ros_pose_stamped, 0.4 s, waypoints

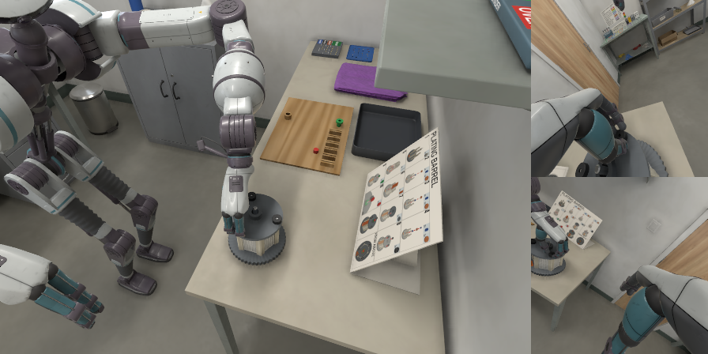R 515 -496 340, 0 0 -100, 100 0 0, 119, tips 21 -14 152, 30 130 154, 6 130 155. L 702 -157 156, 1 1 -100, -30 95 0, 16, tips 22 -40 153, 34 -77 154, 8 -76 154. Base. Camera 915 -585 844, -20 65 -73, 96 27 -2
right_pose: {position: {x: 0.5152, y: -0.4961, z: 0.3397}, orientation: {x: 0.707, y: 0.707, z: 0.000, w: 0.000}}
right_gripper: {position: 0.1190}
right_thumb: {thumb_x: 0.0213, thumb_y: -0.0136, thumb_z: 0.1519}
right_index: {index_x: 0.0300, index_y: 0.1296, index_z: 0.1536}
right_middle: {middle_x: 0.0057, middle_y: 0.1303, middle_z: 0.1545}
left_pose: {position: {x: 0.7019, y: -0.1569, z: 0.1558}, orientation: {x: -0.151, y: 0.988, z: 0.002, w: 0.004}}
left_gripper: {position: 0.0165}
left_thumb: {thumb_x: 0.0219, thumb_y: -0.0395, thumb_z: 0.1525}
left_index: {index_x: 0.0335, index_y: -0.0766, index_z: 0.1542}
left_middle: {middle_x: 0.0080, middle_y: -0.0761, middle_z: 0.1538}
base: {forward: 0.0000, left: 0.0000, turn_left: 0.000}

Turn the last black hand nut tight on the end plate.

right_pose: {position: {x: 0.5153, y: -0.4961, z: 0.3396}, orientation: {x: 0.707, y: 0.707, z: 0.000, w: 0.000}}
right_index: {index_x: 0.0300, index_y: 0.1295, index_z: 0.1536}
right_middle: {middle_x: 0.0057, middle_y: 0.1302, middle_z: 0.1545}
left_pose: {position: {x: 0.7040, y: -0.1576, z: 0.1558}, orientation: {x: 0.098, y: 0.995, z: 0.003, w: 0.000}}
left_gripper: {position: 0.0017}
left_thumb: {thumb_x: 0.0243, thumb_y: -0.0715, thumb_z: 0.1396}
left_index: {index_x: 0.0310, index_y: -0.0604, index_z: 0.1483}
left_middle: {middle_x: 0.0079, middle_y: -0.0620, middle_z: 0.1473}
base: {forward: 0.0001, left: -0.0001, turn_left: 0.000}
